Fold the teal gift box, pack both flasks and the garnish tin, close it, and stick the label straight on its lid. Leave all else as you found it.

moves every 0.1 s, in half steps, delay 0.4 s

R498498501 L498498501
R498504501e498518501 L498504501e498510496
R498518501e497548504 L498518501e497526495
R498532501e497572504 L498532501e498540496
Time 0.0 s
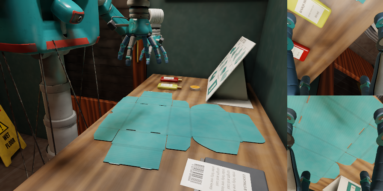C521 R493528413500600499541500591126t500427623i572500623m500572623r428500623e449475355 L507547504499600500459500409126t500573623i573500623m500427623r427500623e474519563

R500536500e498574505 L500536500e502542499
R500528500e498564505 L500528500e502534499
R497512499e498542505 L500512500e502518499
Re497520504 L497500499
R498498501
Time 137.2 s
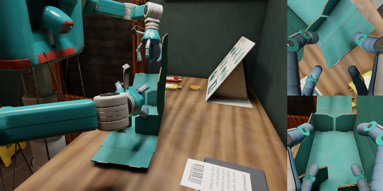C521 R491555389517524596568567471082t500452623i548500623m500547624r452500623e413537319 L502540465493593463402501520066t500540623i540500623m500461623r460500623e475487548

L512546548480450529500t500503500i504500500m500496500r496500500e455516531
L511548542480456527500t500506500i506500500m500494500r494500500e462518523
L509548529483466523500e471524514
L506548511485478515500m500496500r496500500
L504546491489490508500
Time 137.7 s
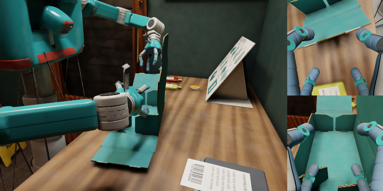C521 R491555389517524596568567471082t500452623i548500623m500548624r452500623e413537319 L504551479491581443406473477082t500548623i547500623m500453624r452500623e462492560

Rm500531490 L500534475493498504500i501500500
Rm500530490 L500520466
L498506462500500500500
Rm500528491 L497498465
L500496479500500500500
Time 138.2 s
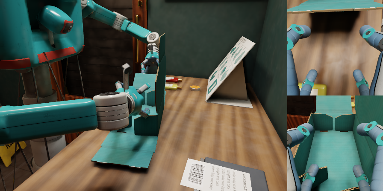C521 R491554389517524595568567471086t500452623i548500623m500552623r452500623e413537318 L505564482493571430419455463092t500552623i552500624m500447624r447500624e456501562

Rm500527491
Rm500526492 L503500496
hold
Rm500526493r464500491
Rm500525493 L504500498
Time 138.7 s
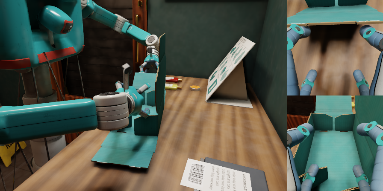C521 R491554389517524595568567470086t500452623i548500623m500552623r452500623e413537318 L504565476493571429419455463092t500552623i552500624m500447624r447500624e458503560

L505500497
Rm500524493 L507502496
Rm500524494
Rm500523494 L504500498
Rr465500490
Rm500524495
Rm500523495 L500498484
L495494462
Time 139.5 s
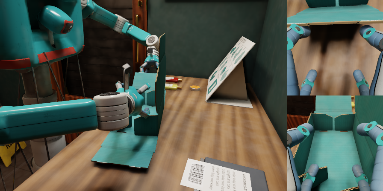C521 R491555389517524595568567470084t500452623i548500623m500550623r452500623e413537318 L504565475493571429419455463092t500552623i552500624m500447624r447500624e458503559

L494492442496500502500
L492492436490500503500
L491496432483500502500
Rm500523495 L491498430477502503500
L494498430475502504500e506542469
L493494433480502504500i502500500
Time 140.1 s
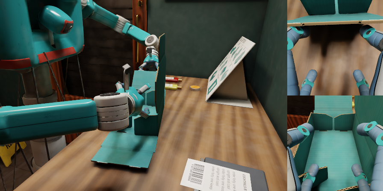C521 R491555389517524595568567470083t500452623i548500623m500548624r452500623e413537319 L503564467493569428419454464092t500552623i552500624m500447624r447500624e461506556

Rr464500491 L492494436486502503500
Rr463500491 L493496440489502501500t500502500i505500500
Rr495500498 L495502448496500500500
Rm500522495r510500504 L496508455504500500500t500501500i506500499
Rr519500506 L497512456512500498500t500496500m500501499r501500499
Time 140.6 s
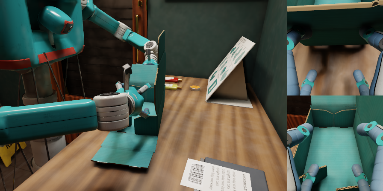C521 R491555388517525595568567470084t500452623i548500623m500550624r453500623e413537318 L500563451490555417420446473091t500552623i550500623m500447624r447500624e462514550

Rm500519495r522500506 L497514465521498497500
Rm500514496r521500504 L499512478526498497500t500494500i496500501m500502500r503500500
Rm500508497r519500503 L499512485528500496500t500491500i488500501m500508500r508500500
Rm500502498r515500501 L499510485521502497500
Rm500498499r512500500 L498508488513502500500t500496500i493500501m500505500r505500500
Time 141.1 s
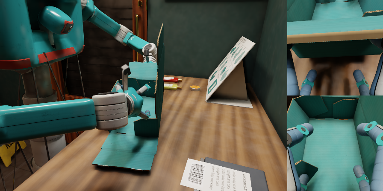C521 R491556388518528594570564468092t500452623i548500623m500557623r431500620e413537318 L498563439490554416420446474094t500555623i554500622m500448623r448500623e467516543

Rm500496500r507500500 Lt500500501i500500501m500501500r501500500
Rm500495500 Lt500502500i504500501m500498500r498500500
Rm500494500r500500501 Li505500501m500497500r497500500
Rm500495500 Lt500503500m500497500r497500500
Rm500495500r497500500 Li506500501m500497500r497500500
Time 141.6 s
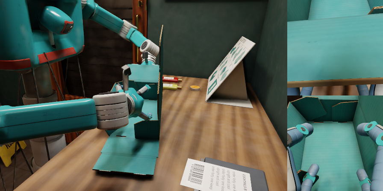C521 R491556388518529594570564467096t500452623i548500623m500561621r454500623e413536317 L498564438493565424419452466078t500546622i544500622m500455623r455500623e471511542

Rm500496501r497500500 L501504497t500504501
Rr496500500 L502504512505502502500i507500501m500498500r498500500
Rm500499501 L506502531t500504500i506500500m500497500r497500500
L506498545504500498500t500503500m500497500r496500500
L506500549504500498500i504500500m500497500
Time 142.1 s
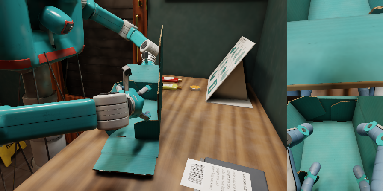C521 R491557388517529594569564467084t500452623i548500623m500549622r456500624e412537318 L498565439493565425419452466082t500547623i544500622m500451623r452500623e471511542

Rr499500499 L506500549
L508500553504500500500
Rr499500500 L507500560e484480529
Rr499500500 L509500563504500500500
L510500565
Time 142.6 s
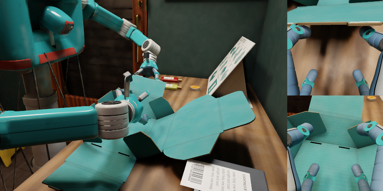C521 R490560388516526595566569471083t500452623i548500623m500548623r453500624e412538319 L500566446493568427419453465090t500552623i552500623m500449623r448500623e469509546

L507500555502500499500
L503500530502500499500
hold
hold
hold
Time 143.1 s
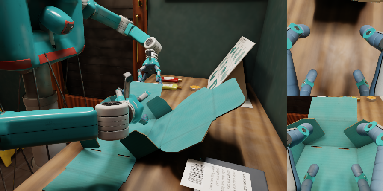C521 R491560388516525596566569471083t500452623i548500623m500548623r452500623e412538319 L502566462493570429419454463091t500553623i553500623m500448623r447500623e463505554

hold
L496496500
L494496501
hold
hold
hold
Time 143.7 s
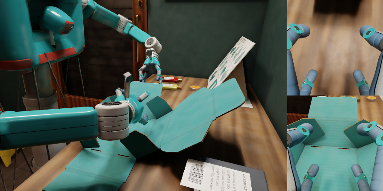C521 R490560388516525596566569471083t500452623i548500623m500548623r452500623e412538319 L503566466493570429419455463092t500553623i553500623m500448623r447500623e462504556

R497476499499500498500 L500466491505514493500t500496500i497500500m500503500r503500500
R495454496494500497500t500498500i503500500m500502500r498500500 L499436482510528485500t500491500i489500500m500510500r510500500
R489452483478500494500 L500424479514532483500t500495500i494500500m500505500r505500500
R482460471459500488500t500496500i504500500m500504500r496500500 L498428480514532483500t500495500i492500500m500508500r508500500
R475468463444500485500t500496500i504500500m500504500r496500500 L498430476513532482500t500488499i482500498m500518498r518500498
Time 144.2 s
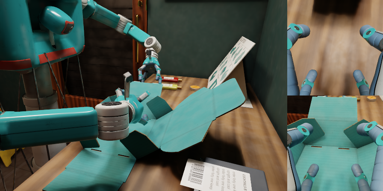C521 R490559388516525595566569471083t500452623i548500623m500548623r452500623e412538319 L502566466492571430418455464091t500552623i553500623m500448623r447500623e462504557

R472474461435498481500 L499436469513534482500t500498500i495500500m500505500r505500500
R476480468434488479500t500497500i503500500m500503500r497500500 L503448455514536479500t500498500
R484488475438474482500 L503464442515536474500t500500501i501500501m500498501r499500501
R491496484440460485500i502500500m500502500r498500500 L504474432516536471500t500497500i500500501r500500501e553478430
R496502493440448487500 L505478425517536473500t500496500i496500500m500504500r504500500
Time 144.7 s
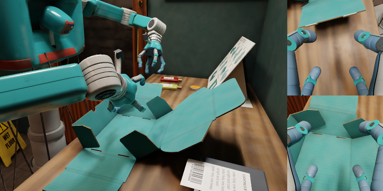C521 R486549380520559578573543448091t500447623i552500623m500552623r448500623e412522303 L503545460485581444404475489062t500539623i536500622m500464623r463500622e472492551

R497506499441442489500 L505484422516538471500t500497499i496500499m500504499r504500499
R498508501442440490500 L508490418517542468500t500491498i486500497m500514497r514500497
R498518501447438490500 L511496415520548466500t500495500i496500500m500504500r504500500
R498532501454434491500 L512504409522552465500t500497500i497500500m500503500r503500500
R498552501466428496500 L514510408524554464500t500490498i487500497m500513497r513500497
